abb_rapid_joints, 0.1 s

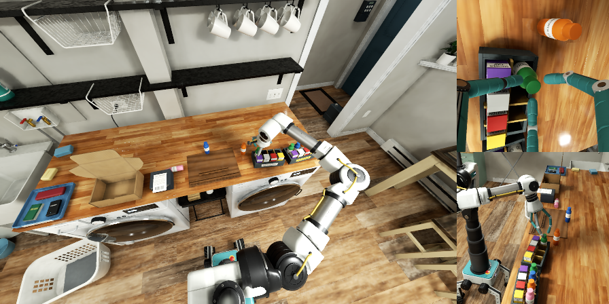R joints 119 57 -109 93 -91 80 -120, 618 -320 1158, 36 -9 -93, 83 -42 36, 35, tips 0 -23 198, 22 12 199, -21 12 199. Torso joints 418. Camera 58 -23 1934, 59 -10 -80, -18 -98 0
MoveAbsJ [119.5,57.5,-109.0,92.8,-91.0,80.5,-119.8], vmax, fine, tool0;
g_MoveTo 35.3;
Set_thumb [0.0,-22.8,198.4];
Set_index [21.6,12.4,198.7];
Set_middle [-21.3,11.8,198.9];
Set_torso [417.6];

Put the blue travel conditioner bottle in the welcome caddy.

MoveAbsJ [119.9,53.2,-107.2,90.5,-89.4,81.6,-119.4], vmax, fine, tool0;
g_MoveTo 38.6;
Set_thumb [0.0,-25.7,199.3];
Set_index [22.5,12.8,199.7];
Set_middle [-22.7,13.4,199.8];
